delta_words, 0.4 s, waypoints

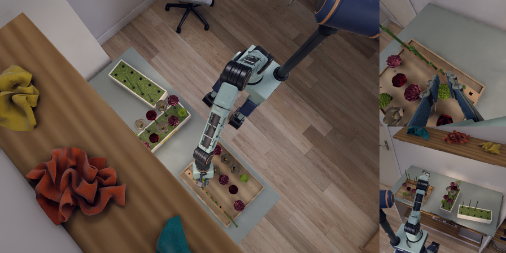R 68 1132 -103, 4 86 -50, -100 1 -6, 22. Base. Camera 1260, 0 98 18, 100 0 0

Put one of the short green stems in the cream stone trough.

R right 2 down 39 near 21 tipaway 0 B500500500
